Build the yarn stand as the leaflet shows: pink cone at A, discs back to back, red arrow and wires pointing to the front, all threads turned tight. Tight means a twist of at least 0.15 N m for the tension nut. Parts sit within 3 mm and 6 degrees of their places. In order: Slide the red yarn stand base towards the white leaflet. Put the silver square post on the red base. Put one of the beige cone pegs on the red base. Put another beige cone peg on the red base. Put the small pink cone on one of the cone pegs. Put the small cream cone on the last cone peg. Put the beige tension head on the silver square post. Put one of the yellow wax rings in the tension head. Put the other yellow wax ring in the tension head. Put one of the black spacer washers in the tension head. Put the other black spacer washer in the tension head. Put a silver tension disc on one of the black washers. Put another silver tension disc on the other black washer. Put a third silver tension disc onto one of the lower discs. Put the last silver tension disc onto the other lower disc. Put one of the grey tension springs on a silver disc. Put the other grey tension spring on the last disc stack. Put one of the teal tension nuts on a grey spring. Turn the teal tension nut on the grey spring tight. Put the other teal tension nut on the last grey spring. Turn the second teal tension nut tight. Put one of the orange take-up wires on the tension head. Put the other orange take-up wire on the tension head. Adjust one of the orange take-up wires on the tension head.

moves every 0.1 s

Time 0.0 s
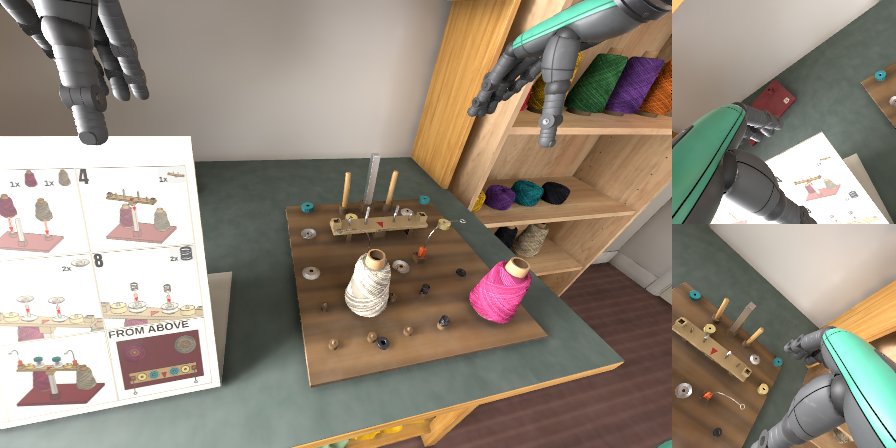C538 R557520343501600499468501595096t515488623i521606624m504606625r487607622l472604602e617508265 L454514312500600500531500405096t515512623i521394624m504394625r487393622l472396602e396496242 E481524

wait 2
Li501500500r500511501l500502501
Li502500500m501500500r500542494l502524507
Lm502500500r502564467l506554496
Li502500500r503552448l507562468
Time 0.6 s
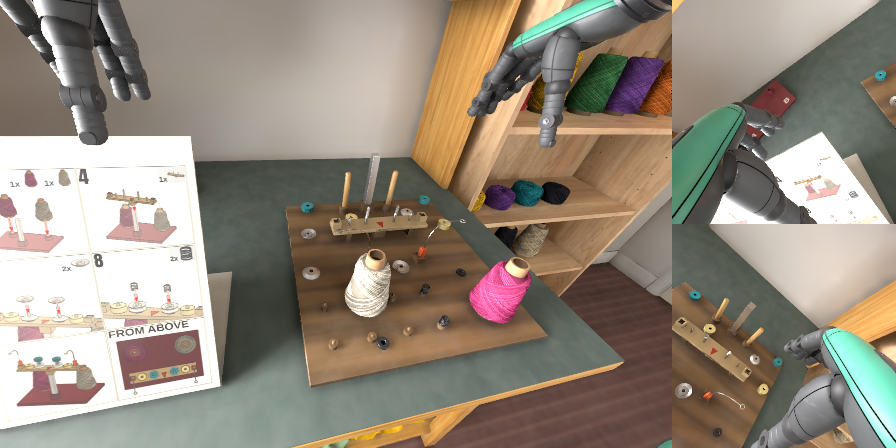C538 R557519343501600499468501595096t515488623i521606624m504606625r487607622l472604602e617508265 L454514312500600500531500405096t515512623i523395624m505394625r488436615l474421609e396496242 E481524

Lr502525453l504539454
hold
Ll500499483
Li500502501r500499497l501500495
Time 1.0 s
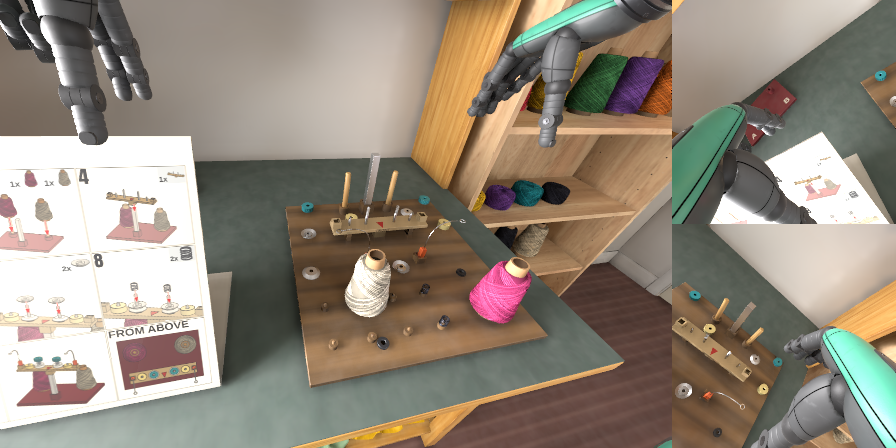C538 R557519343500600499468501595096t515488623i521606624m504606625r487607622l472604602e617508265 L454514312500600500531500405096t515512623i524395624m506394625r490460568l478461563e396496242 E481524

R501499497 Lt500494501i500509501m500506500l501500497
R502498493 Lt500489501i500514501m500512500
R505496484 Lt500488501i500512500m500512500
R509494474 Lt500487500i500510499m500512500
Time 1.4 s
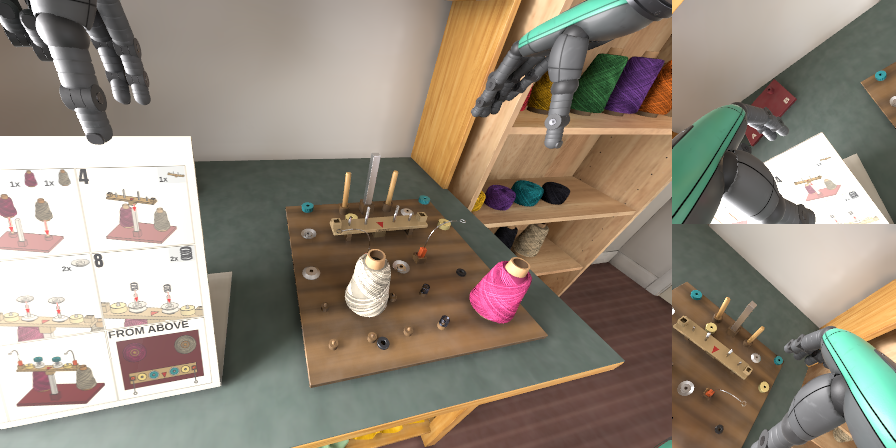C538 R558519341500600500468501595096t515488623i521606624m504606625r487607622l472604602e619510265 L454515312500600500531500405081t515502624i524408626m506404625r490460566l479461560e396496242 E481524

R512491464 Lt500487500i500511500m500512500
R514490458 Lt500487500i500511500m500512500
R514490457 Lt500494500i500506500m500511500
R513491461499500500500 Lt500496500i500504500m500505500
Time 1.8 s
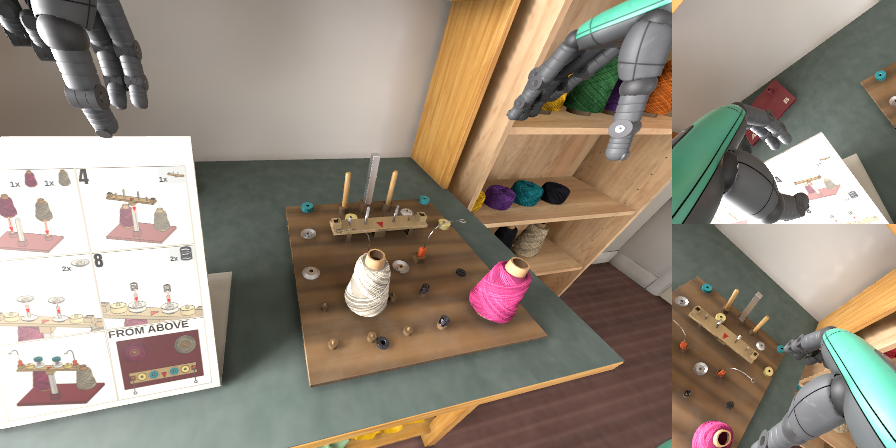C538 R562516328500600501468499595096t515488623i521606624m504606625r487607622l472604602e620526268 L454515312500600500531500405056t515489624i524419625m506417625r490459566l479461560e396496243 E481524

R510493470 Lt500497500m500503500
R507495479 Li500502500m500502500
R504497488 Lt501487499i499507500m500507499r500500498l500500498
Lt500498500i500502500m500501500r500501500l500500499
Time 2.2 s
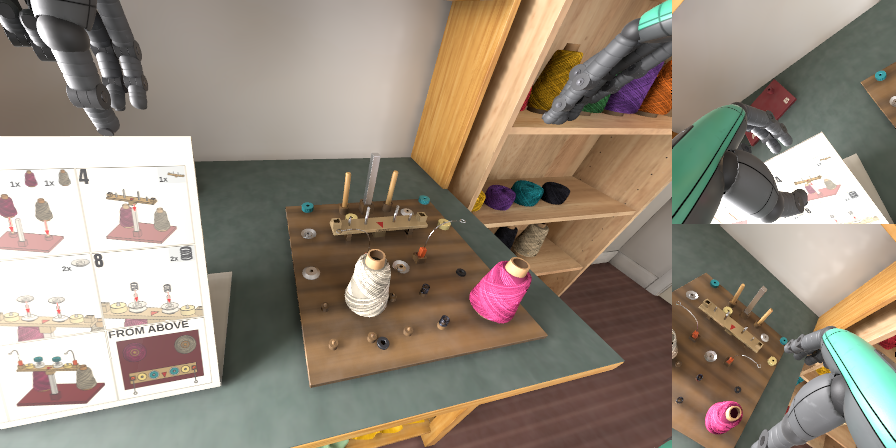C538 R566513317500600500469499595096t515488623i521606624m504606625r487607622l472604602e619532271 L454515312500600500531500405049t515486624i524422625m506422625r490460566l479461560e396496243 E481524

Lt500501500i500499500
Lr500500501
hold
B500500499
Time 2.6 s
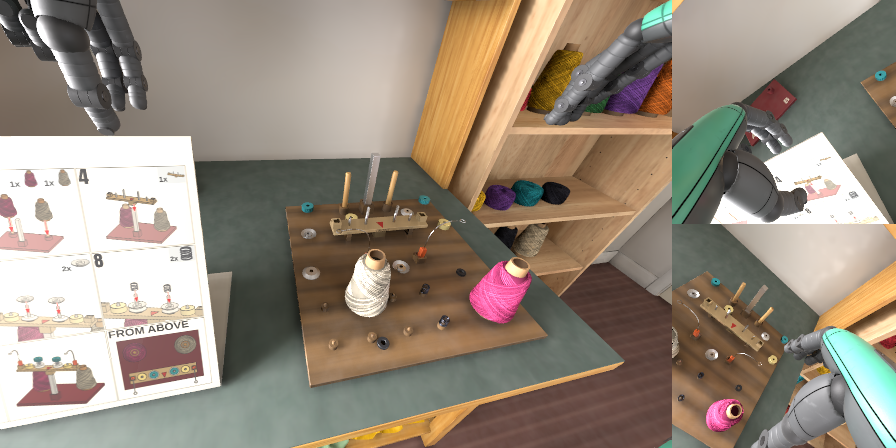C538 R566513316500600500468500595096t515488623i521606624m504606625r487607622l472604602e620532271 L454515312500600500531500405047t515485624i524422625m506422625r490460566l478461559e396496242 E481524

B501500493
B502501482
B503501468
B504502456
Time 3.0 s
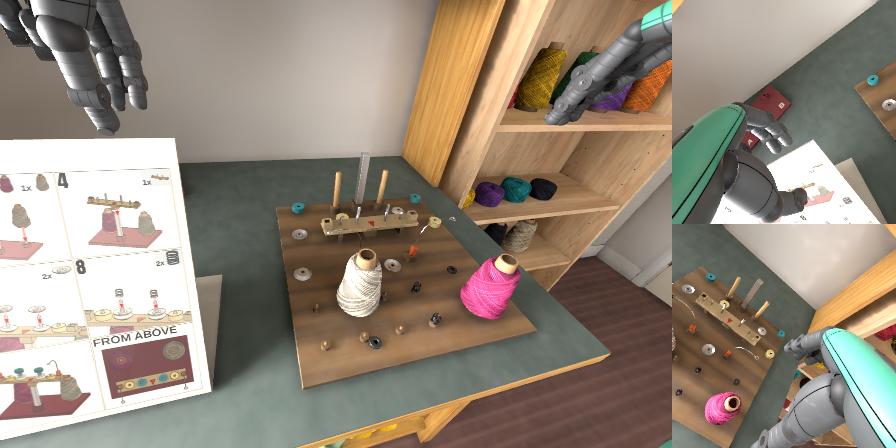C537 R568522317500600500468500595096t515488623i521606624m504606625r487607622l472604602e622540271 L456523312500600500531500405048t515485624i524422625m506422625r490460566l478460559e398504242 E481524

B505502445
B506502435
B507502427
B508502421
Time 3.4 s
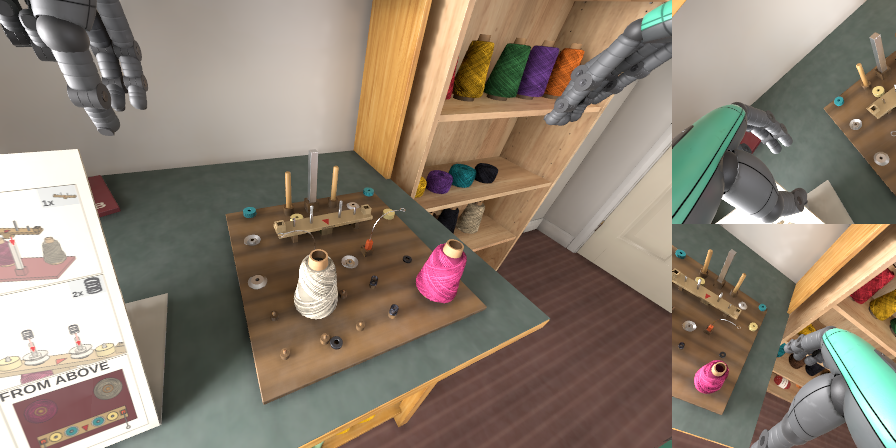C538 R568516313500600500468500595096t515488623i521606624m504606625r487607622l472604602e624535265 L456518308500600500532500405048t515485624i524422625m506422625r490460566l478460559e399499241 E481524

B508503417
B508503415
B508503416
B508502419
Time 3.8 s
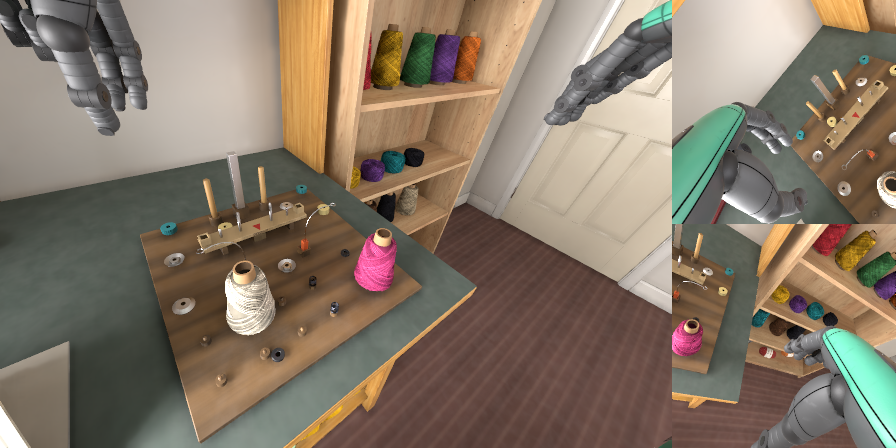C538 R567516313500600500471500596096t515488623i521606624m504606625r487607622l472604602e619534266 L455517312500600500529500404048t515485624i524422625m506422625r490460566l478460559e395498244 E481524

B507502425
B507502432
L500499499 B506502442
B505502452
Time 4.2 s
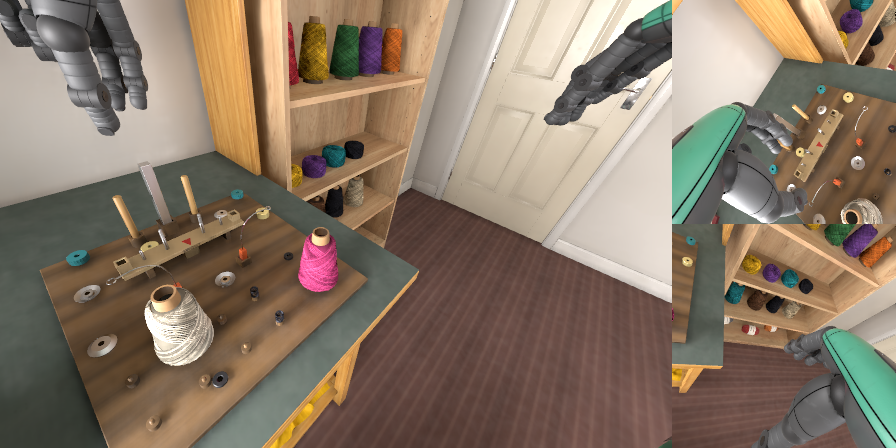C538 R571516311500600500470500595096t515488623i521606624m504606625r487607622l472604602e623535264 L459518309500600500530500404048t515485624i524422625m506422625r490460566l478460559e399499240 E481524

B503501464
B502501477
hold
hold
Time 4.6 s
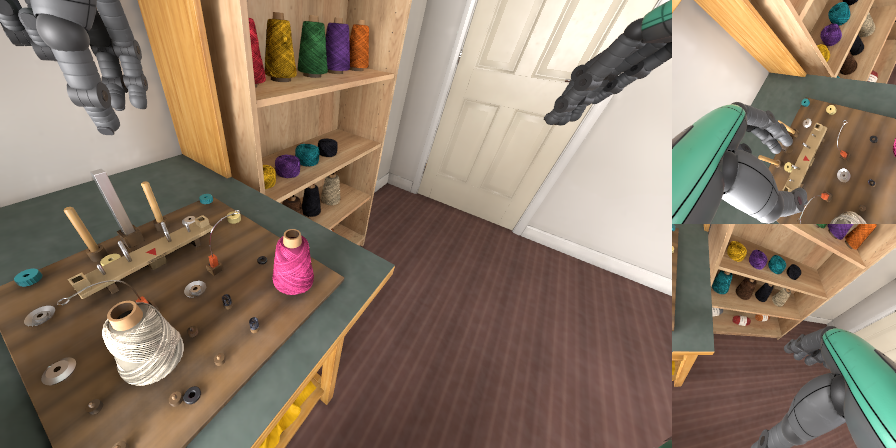C538 R566518311500600500468500595096t515488623i521606624m504606625r487607622l472604602e619536266 L453519307500600500531500405048t515485624i524422625m506422625r490460566l478460559e395500237 E481524

hold
hold
hold
R500499500 L500499500
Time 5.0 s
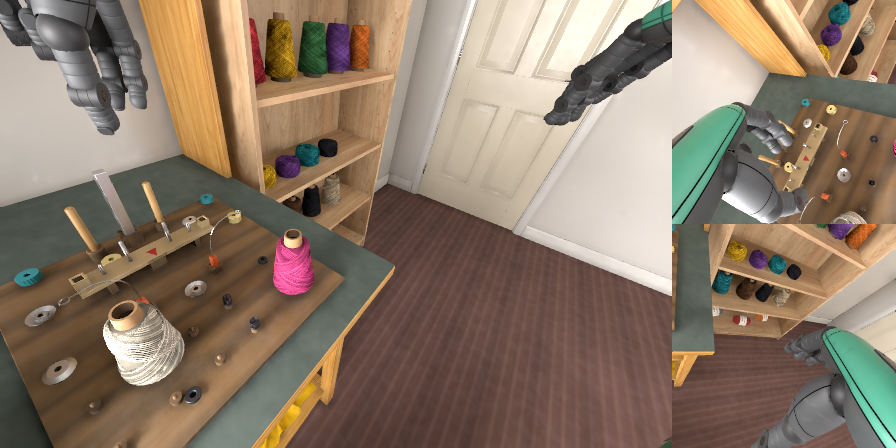C538 R565519316500600500467500595096t515488623i521606624m504606625r487607622l472604602e618538271 L452520311500600500532500405048t515485624i524422625m506422625r490460566l478460559e395502240 E481524

R500494498e500495499 L500494499e500503505
R501486497501500500500e501487497 L501485497e501502509
R501477497e502478494 L501477497501500500500e503496509
R501473498e503470491 L501472497e505490506
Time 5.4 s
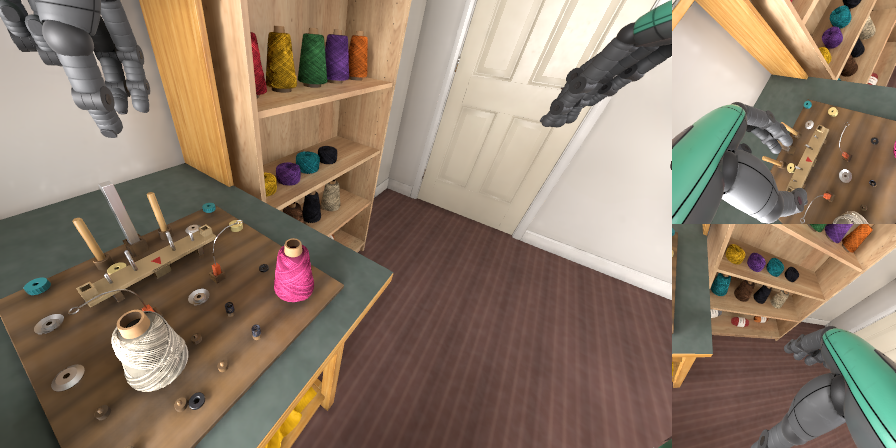C537 R569519315500600501468499595096t515488623i521606624m504606625r487607622l472604602e622538268 L456520310500600500532500405048t515485624i524422625m506422625r490460566l478460559e399507243 E481524

R501470498e505464486 L500471498e507489506
R500475500e504469488 L500476500e506490505
R500479501e503474490 L500480501e505488503
R499480501e503476492 L500481501e505487501
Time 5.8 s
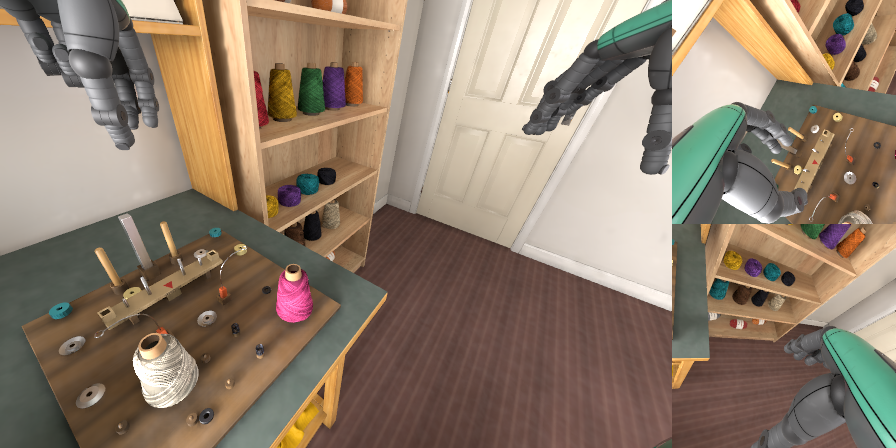C535 R568517319500600500468500595096t515488623i521606624m504606625r487607622l472604602e623532268 L456518315500600501531501405048t515485624i524422625m506422625r490460566l478460559e400510250 E481524

R500479500e503475492 L500480500e505486501
R500478500e503473491 L500479500e505486501
R500478501e504470489 L500478500e506487502
R499478501e504469489 L500479501e507488503
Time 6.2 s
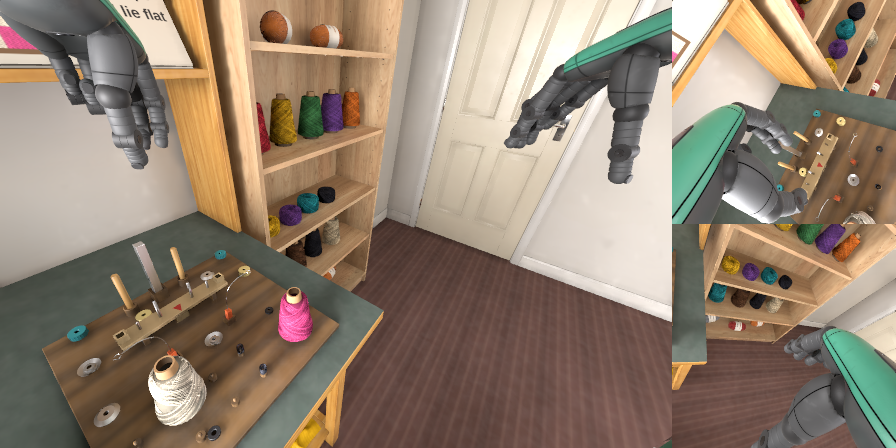C532 R568519325500600500467500594096t515488623i521606624m504606625r487607622l472604602e625532270 L455520320500600501532501405048t515485624i524422625m506422625r490460566l478460559e403515255 E481524

R499480502e503472491 L499481502e507490503
R499484502e501481497 L499485502499500500500e506493503
R499491502e500490501 L499493502e506500505
R499497501499500500500e500497501 Le504505505
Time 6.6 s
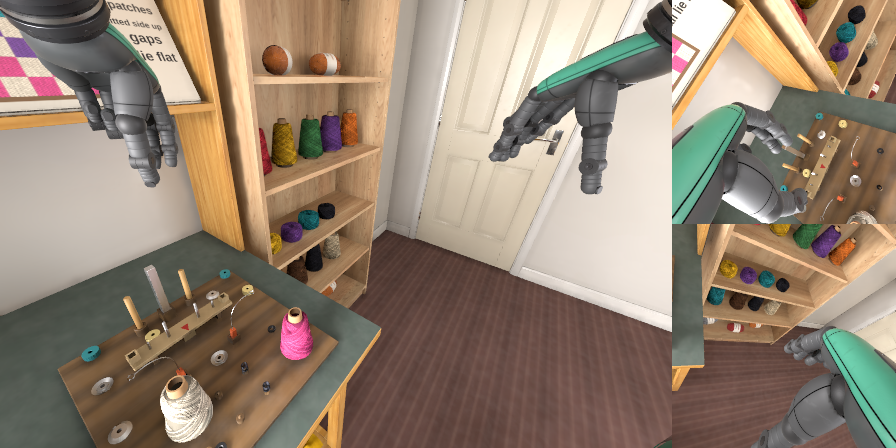C530 R561521328500600500467500594096t515488623i521606624m504606625r487607622l472604602e619532271 L449522323500600500533500406048t515485624i524422625m506422625r490460566l478460559e399521258 E481524

R500501501
hold
hold
hold
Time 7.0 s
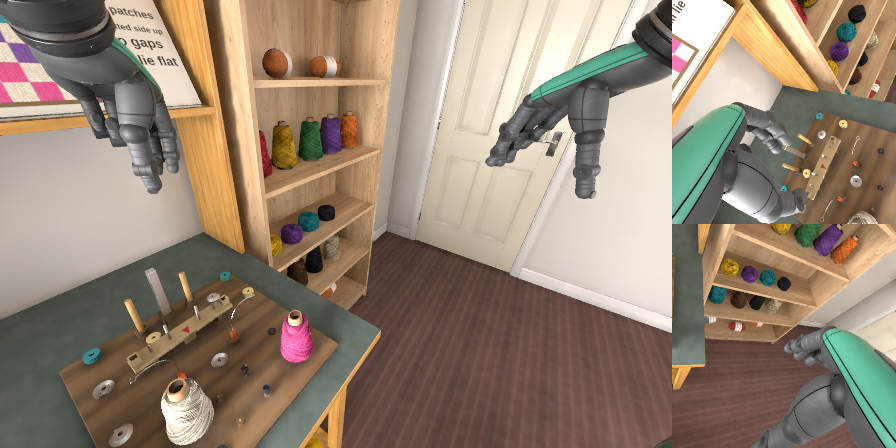C530 R561523329500600499467501594096t515488623i521606624m504606625r487607622l472604602e619533272 L448525323500600500533500406048t515485624i524422625m506422625r490460566l478460559e399524259 E481524

E502500
E516503
E544508
E579515
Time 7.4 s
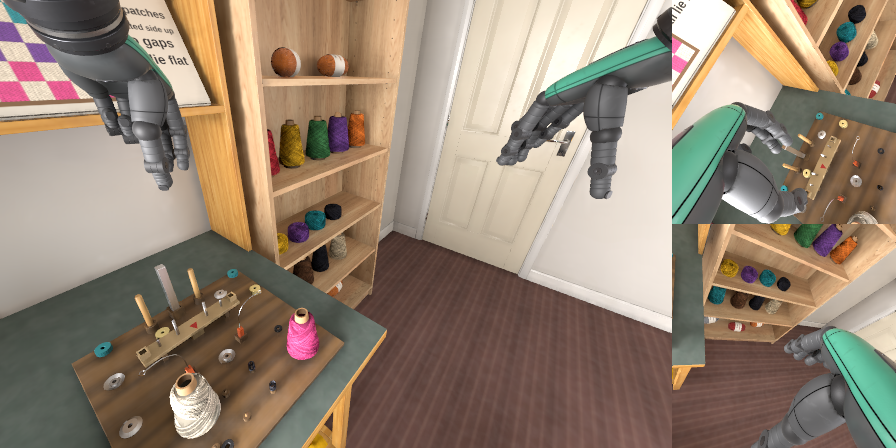C531 R565527330500600499470501596096t515488623i521606624m504606625r487607622l472604602e621537270 L452528328500600500529500404048t515485624i524422625m506422625r490460566l478460559e400528266 E484525

E613522
E637526
E649528
E646528
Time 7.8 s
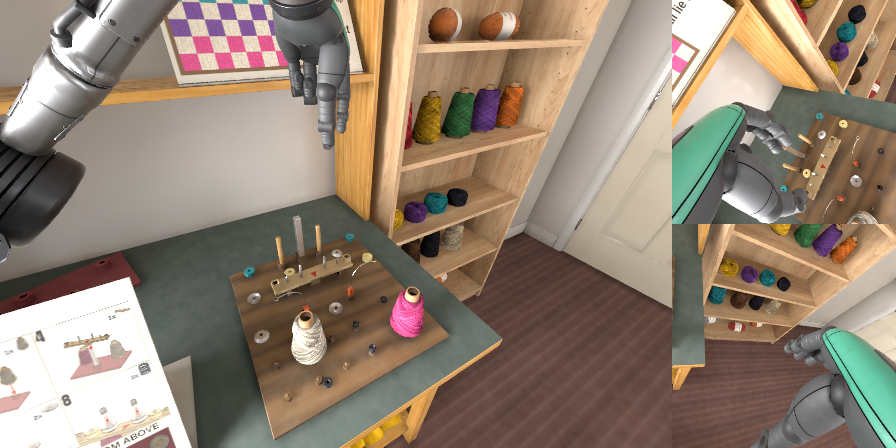C535 R606524287500600499513501599096t515488623i521606624m504606625r487607622l472604602e631535210 L503526333500600500486500401048t515485624i524422625m506422625r490460566l478460559e430526298 E512530

E629525
E599519
E562512
hold
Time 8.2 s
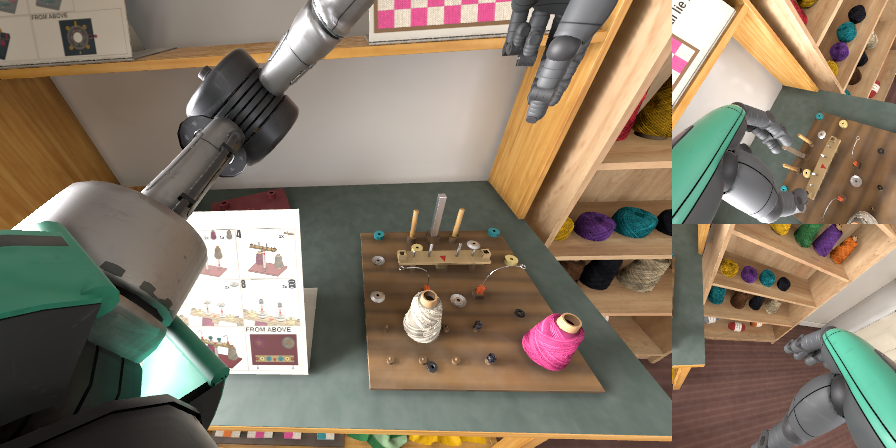C539 R621523232500600500560501580096t515488623i521606624m504606625r487607622l472604602e606533152 L553525322500600500440500420048t515485624i524422625m506422625r490460566l478460559e473524327 E539535

hold
hold
hold
hold
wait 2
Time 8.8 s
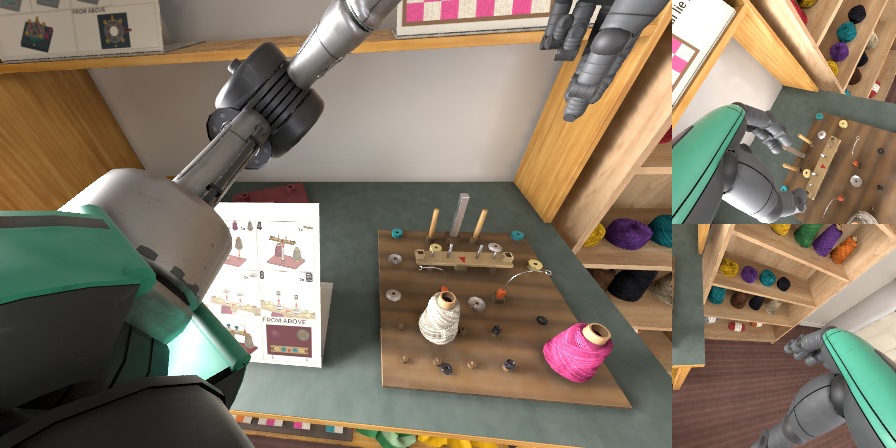C540 R617519225500600500566501575096t515488623i521606624m504606625r487607622l472604602e596529147 L557521320500600500434500425048t515485624i524422625m506422625r490460566l478460559e477521332 E541536

Le492488501
Le481475499
Le476467497
Le477466494
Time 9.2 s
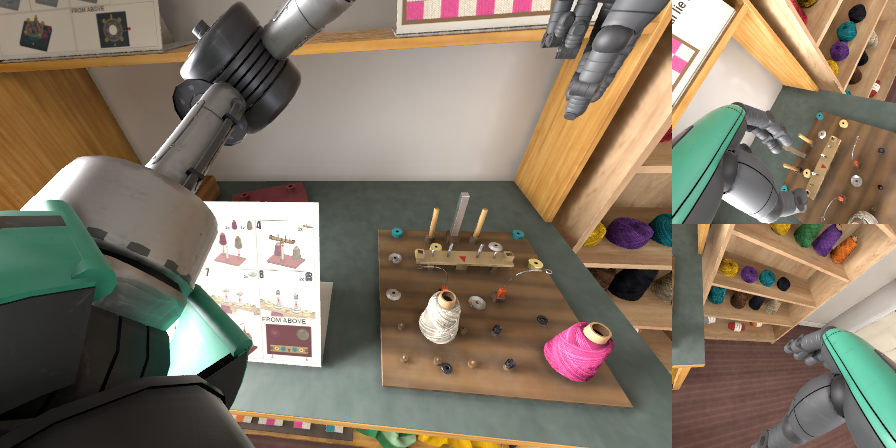C539 R615518225500600500566501575096t515488623i521606624m504606625r487607622l472604602e593528145 L554520320499600500434500425048t515485624i524422625m506422625r490460566l478460559e469512331 E541536

Le479468492
L500499500e479467489
Le481468487
Le483468484
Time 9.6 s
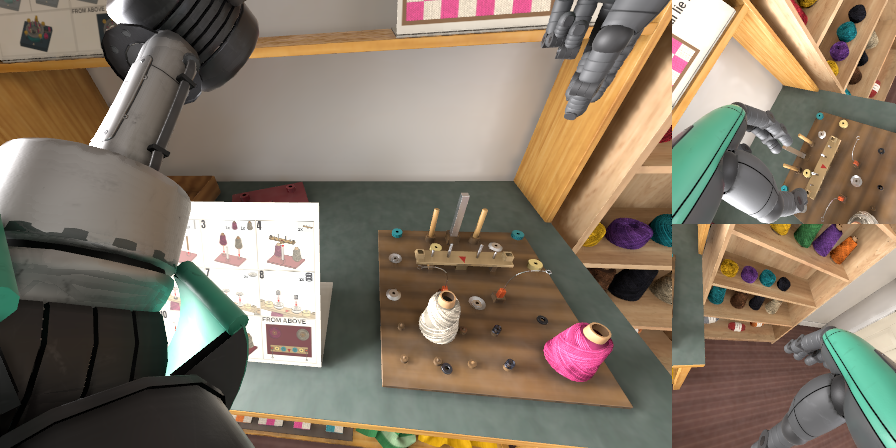C540 R617519225500600500566501575096t515488623i521606624m504606625r487607622l472604602e596529146 L557521320499600500434500425048t515485624i524422625m506422625r490460566l478460559e464499327 E541536

Le485470483
Le486470480
L500498499e487470478
Le489471475
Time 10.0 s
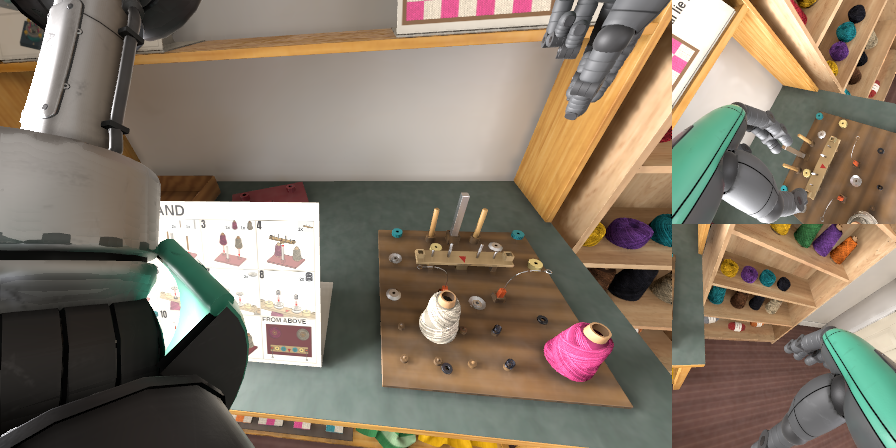C540 R617519225500600500566501575096t515488623i521606624m504606625r487607622l472604602e596529146 L557521320499600500434499425048t515485624i524422625m506422625r490460566l478460559e458487320 E541536

L500498500e491476478
Le495487487
hold
hold
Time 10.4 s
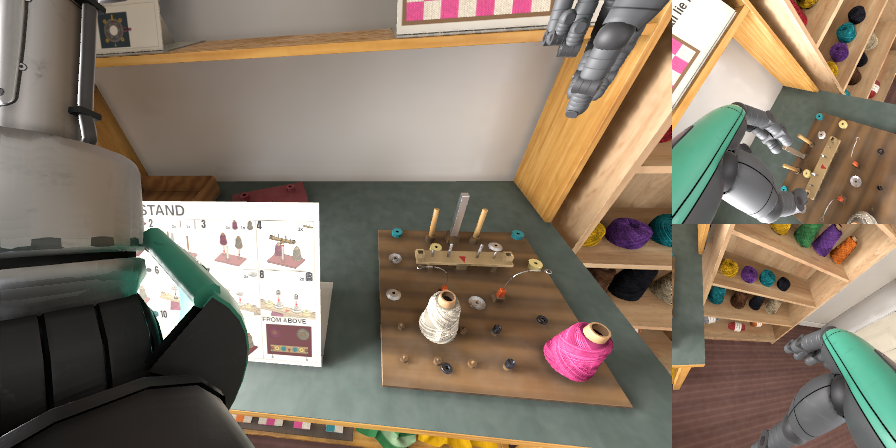C540 R617519225500600500566501575096t515488623i521606624m504606625r487607622l472604602e596529146 L557520320499600500434499425048t515485624i524422625m506422625r490460566l478460559e456481314 E541536

hold
hold
L497497502
L493496505
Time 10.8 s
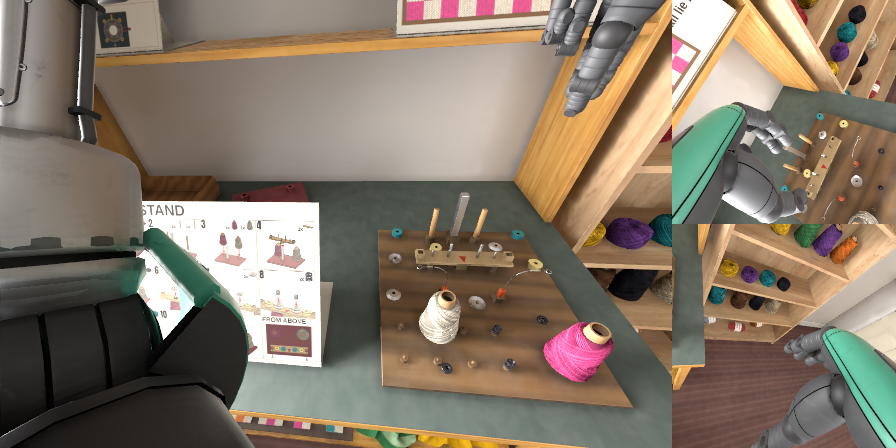C540 R617519225500600500566501575096t515488623i521606624m504606625r487607622l472604602e596529146 L557520321499600500434499425048t515485624i524422625m506422625r490460566l478460559e456481314 E541536

L484500512
L475507520e477518516
L466515529500499500500
L461521534499497500500
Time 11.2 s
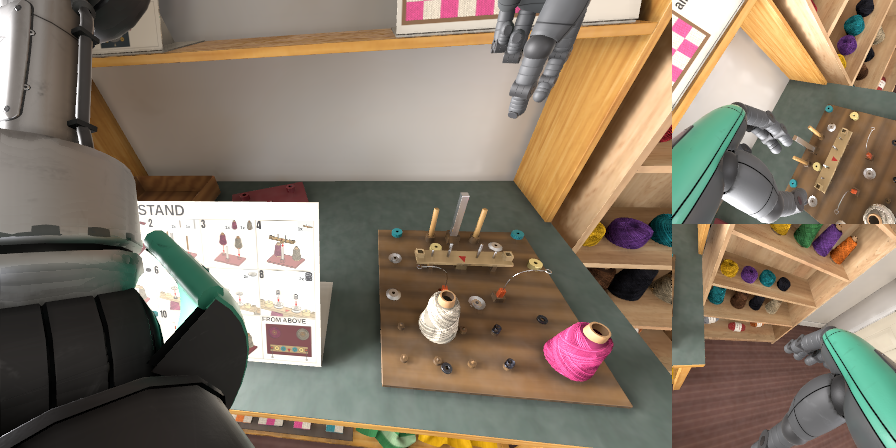C539 R615518225500600500566501575096t515488623i521606624m504606625r487607622l472604602e593528146 L543523329500600500434500424048t515485624i524422625m506422625r490460566l478460559e444486318 E541536

L458525535498495500500
L458526534498493501500
L459527534497492501500
L460527534497490501500
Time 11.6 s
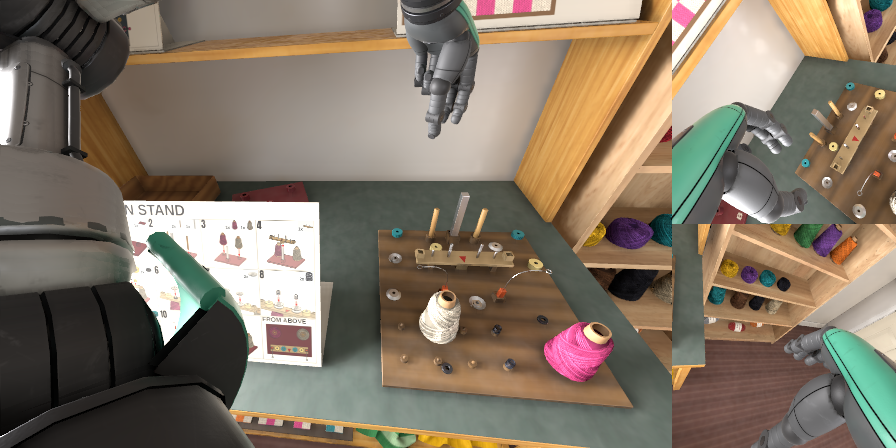C539 R615518225500600500566501575096t515488623i521606624m504606625r487607622l472604602e593528146 L529532341500600497441497420048t515485624i524422625m506422625r490460566l478460559e430498323 E541536

L459528535497489501500
L459528535497488502500
L459528535496488502500
L459528534496487502500
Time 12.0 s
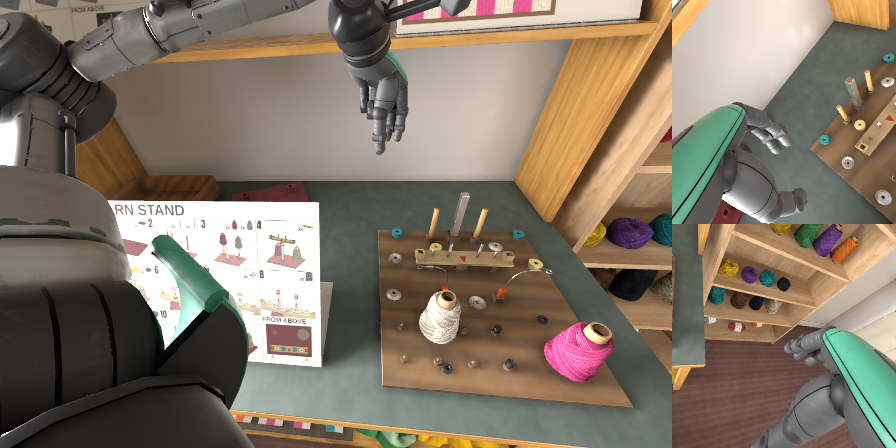C539 R615518225500600500566501575096t515488623i521606624m504606625r487607622l472604602e593528145 L511544356499600491456492410048t515485624i524422625m506422625r490460566l478460559e418510323 E541536

R500500500 L459529534496487501500
L460530534495486501500
L460530534495486501500
L460529534496486502500
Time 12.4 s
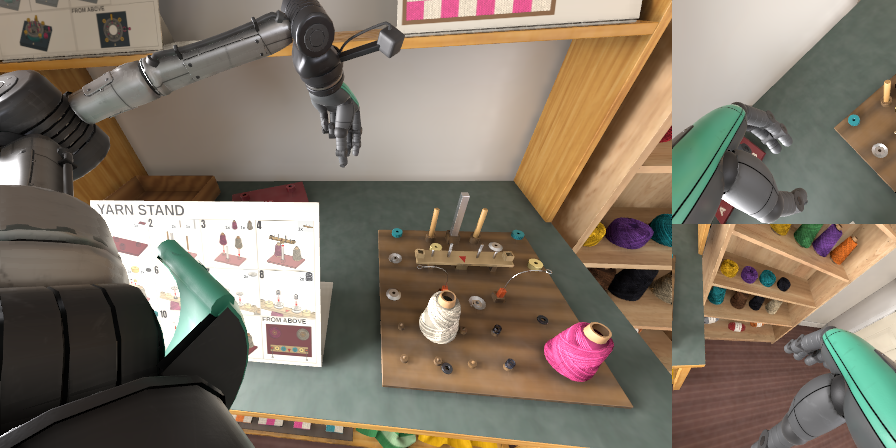C539 R615518225500600500566501575096t515488623i521606624m504606625r487607622l472604602e593528145 L495556370500599484474485405048t515485624i524422625m506422625r490460566l478460559e411520322 E541536

L459529534496486502500
L460529533496486502500
L460530533496486501500
L460530534496486501500
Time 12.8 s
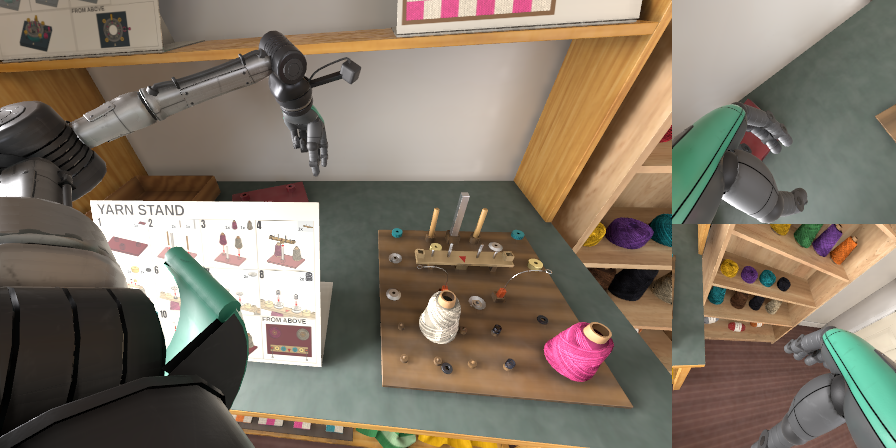C539 R615518225500600500566501575096t515488623i521606624m504606625r487607622l472604602e593528145 L479568383502598478493479403048t515485624i524422625m506422625r490460566l478460559e407527320 E541536

L459531534496487501500
L460531533496488501500
L460531533497488501500
L461530533498489501500
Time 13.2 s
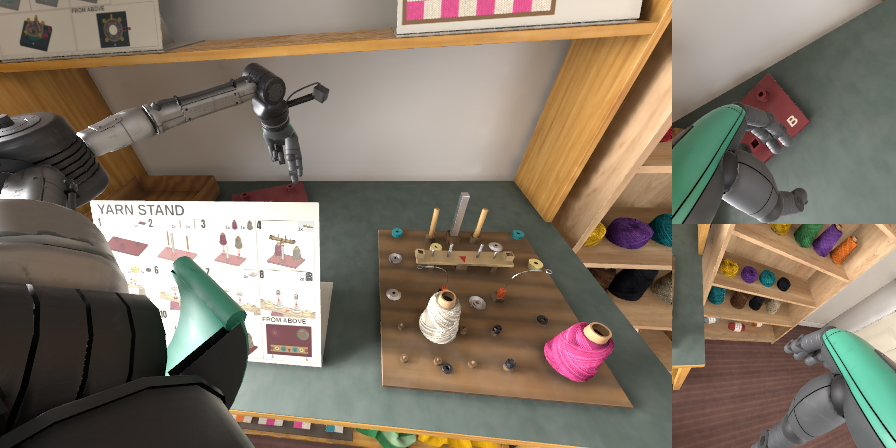C539 R615518225500600500566501575096t515488623i521606624m504606625r487607622l472604602e593528145 L463581396505596473510473404048t515485624i524422625m506422625r490460566l478460559e406529320 E541536

L461531533498490502500
L461531532498491501500
L461532532498493501500
L462532532499495501500
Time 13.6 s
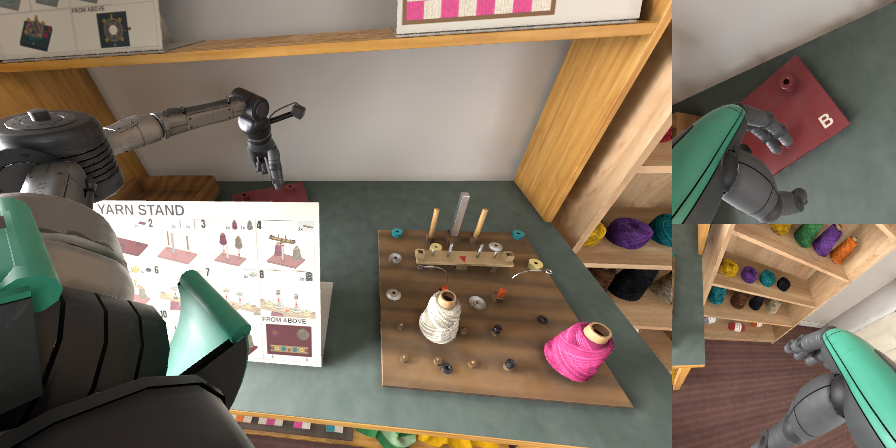C539 R615518225500600500566500575096t515488623i521606624m504606625r487607622l472604602e593528145 L447593409507595470521469407048t515485624i524422625m506422625r490460566l478460559e411529323 E541536

L466531530500497501500
L470529526
L480524518
L489517511502500500500
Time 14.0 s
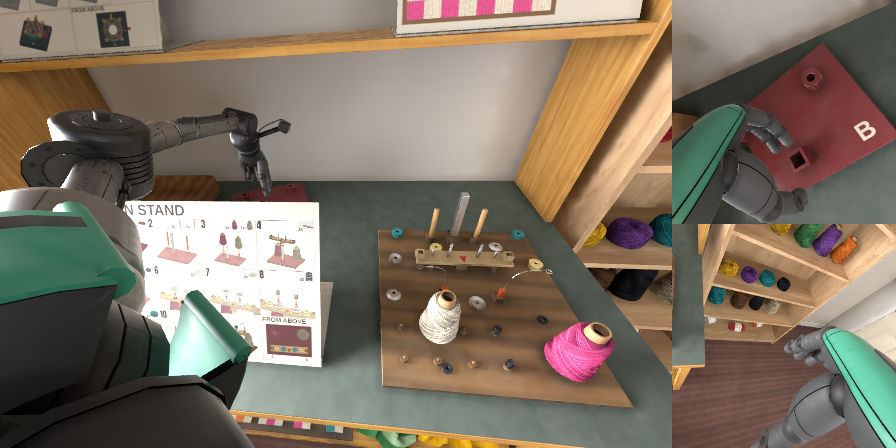C539 R615518225500600500566501575096t515488623i521606624m504606625r487607622l472604602e593528145 L437605418507595469523468408048t515485624i524422625m506422625r490460566l478460559e419532328 E541536

L497508505
hold
hold
hold
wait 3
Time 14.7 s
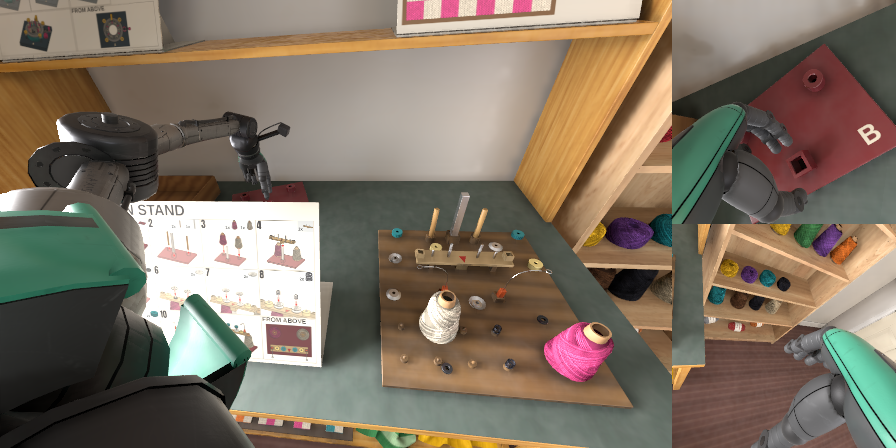C539 R615518225500600500566501575096t515488623i521606624m504606625r487607622l472604602e593528145 L436606419507595471523470407048t515485624i524422625m506422625r490460566l478460559e421532329 E541536

hold
L501499500
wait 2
L500500500
hold
L499503500
L498509500
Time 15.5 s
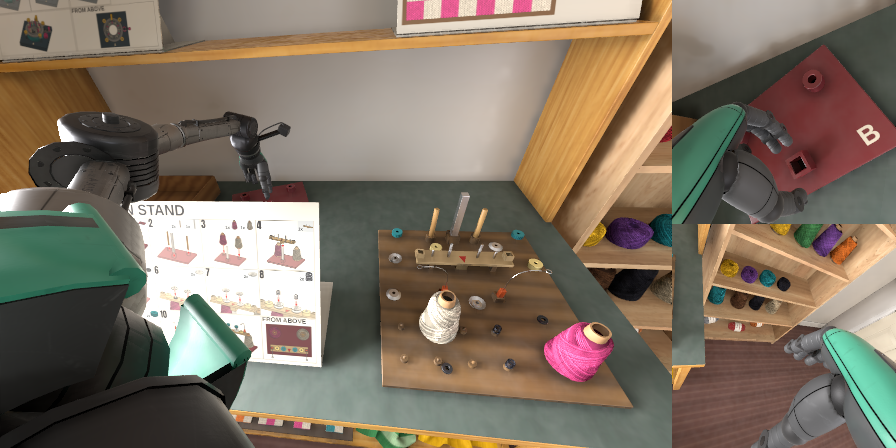C539 R615518225500600500566501575096t515488623i521606624m504606625r487607622l472604602e593528145 L436606419507595471523470407048t515485624i524422625m506422625r490460566l478460559e421533329 E541536

L498516500
L499521500499501500500
L500521500
L500519501
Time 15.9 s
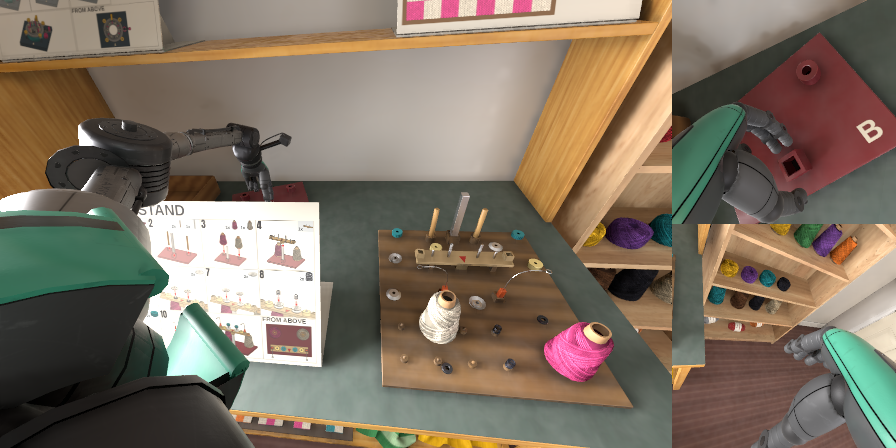C539 R615518225500600500566501575096t515488623i521606624m504606625r487607622l472604602e593528145 L436613419507595470522469408048t515485624i524422625m506422625r490460566l478460559e424536330 E541536

L499513501
L500506500
hold
hold
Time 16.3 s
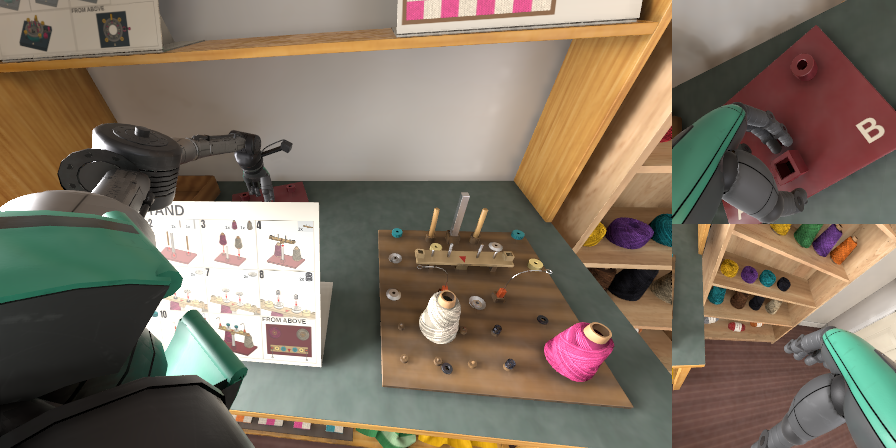C539 R615518225500600500566501575096t515488623i521606624m504606625r487607622l472604602e593528145 L436617419507595470522469408048t515485624i524422625m506422625r490460566l478460559e425537331 E541536

Lt500494500i500505500m500505500
hold
Li500505500m500505500
Lt500496500i500505500m501505500
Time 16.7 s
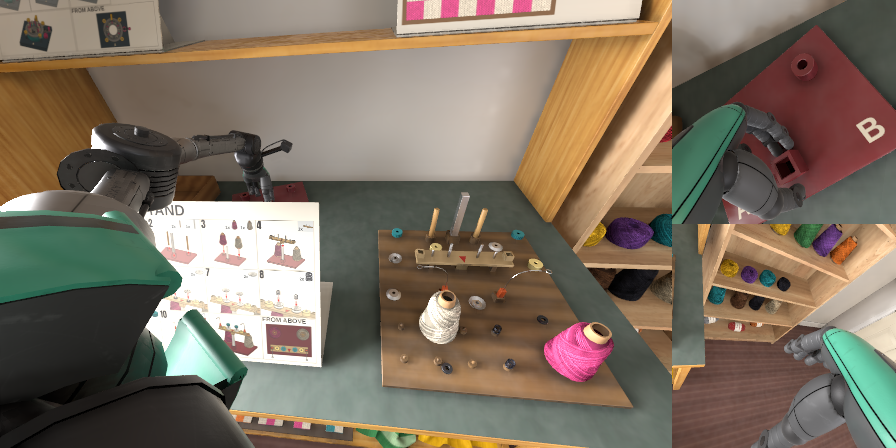C539 R615518225500600500566501575096t515488623i521606624m504606625r487607622l472604602e593528145 L436617419507595470522469408038t515480624i524427625m506427625r490460566l478460559e425537331 E541536

Lt500496500i500505500m501505500
Li500505500m500505500
Lt500496500i500505500m500505500
Lt500496500i500501500m500501500
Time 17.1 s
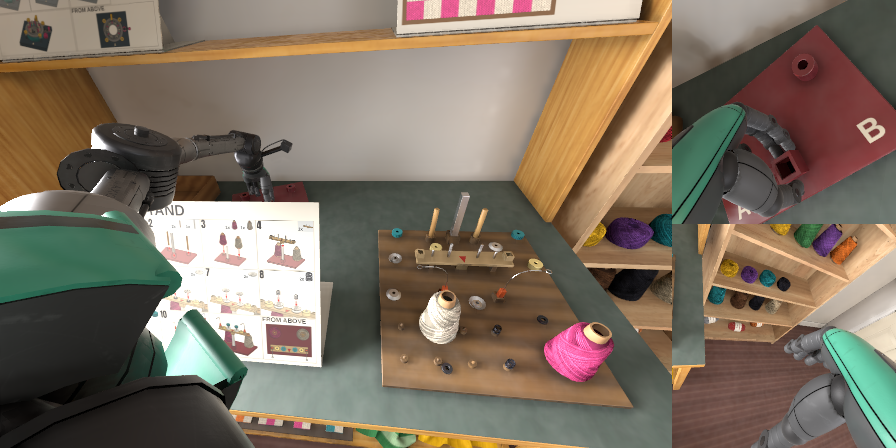C539 R615518225500600500566501575096t515488623i521606624m504606625r487607622l472604602e593528145 L436617419507595470522469408029t515476624i524432626m506432626r490460566l478460559e425537331 E541536

Lt500496500i500499500
Lt499500500i500502500m500502500
Lt501486496i499510498m499509497r500500499
Lt503471489i498518494m499517493r500500497l500500498
Lt505461482i497522492m499522490l501500497
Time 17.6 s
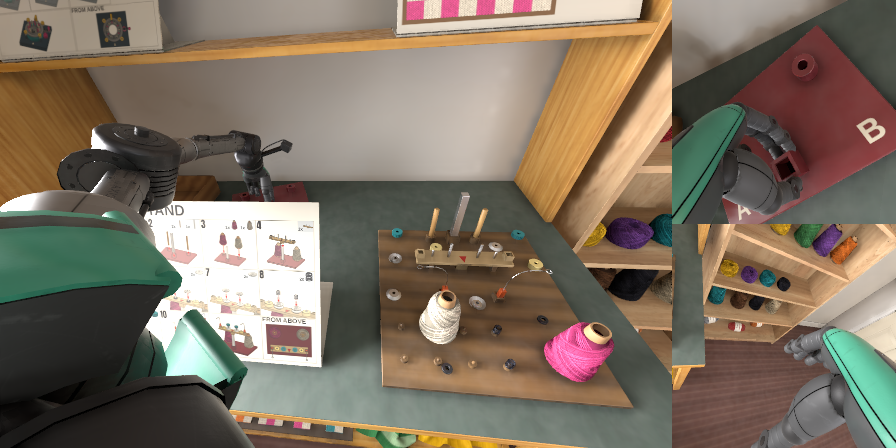C539 R615518225500600500566501575096t515488623i521606624m504606625r487607622l472604602e593528145 L436617419507595470522469408024t515472624i524433625m506433625r490460565l478460559e425537331 E541536

Lm499520491r500500497
Lt504461482m499520491r500500497l501499498
Ll501499498
Li498521493r500500497l500500498
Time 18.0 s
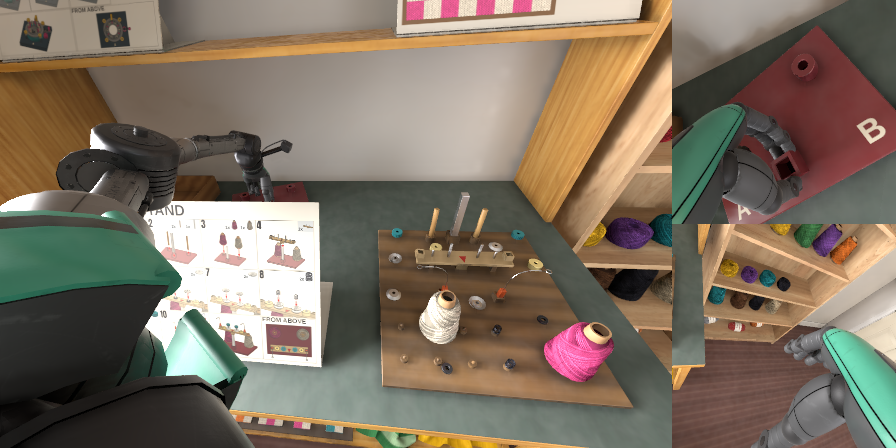C539 R615518225500600500566501575096t515488623i521606624m504606625r487607622l472604602e593528145 L436617419507595470522469407023t515472624i523434625m507434625r490460561l479460555e424537331 E541536

Ll500500498
Lr500499497l500500498
L501499499
L503498497r500499498l500499498
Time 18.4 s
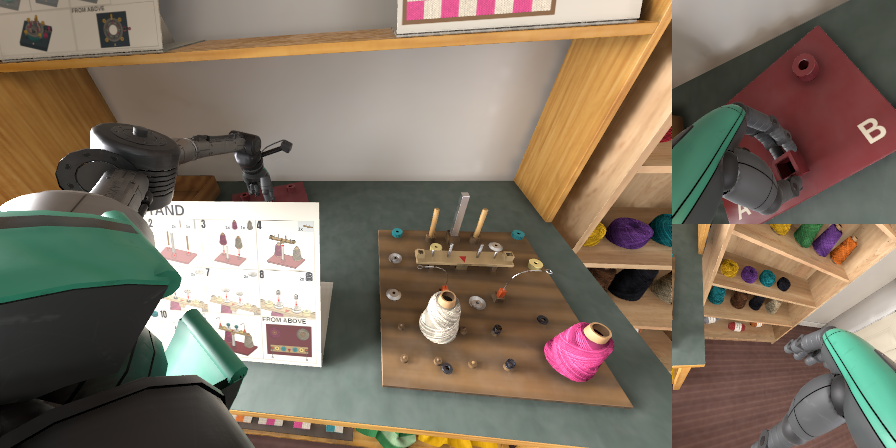C539 R615518225500600500566501575096t515488623i521606624m504606625r487607622l472604602e593528145 L436617419507595470523469407023t515472624i525434625m507434625r490459558l479460553e424537331 E541536

L506497494
L510497490499500500500r500499498
L515497486
L520498482499500499500t504465483i496524491m498524489l500499499
